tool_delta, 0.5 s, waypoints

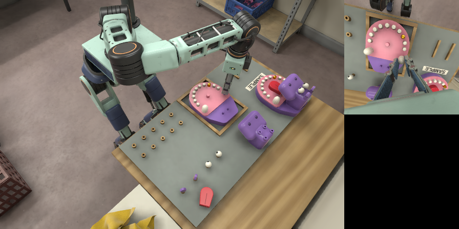R 210 772 610, -1 100 0, 31 0 95, 21. Base. Camera 865, 0 85 53, 100 0 0

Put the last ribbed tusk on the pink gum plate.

R500500509500499500490 B500500500
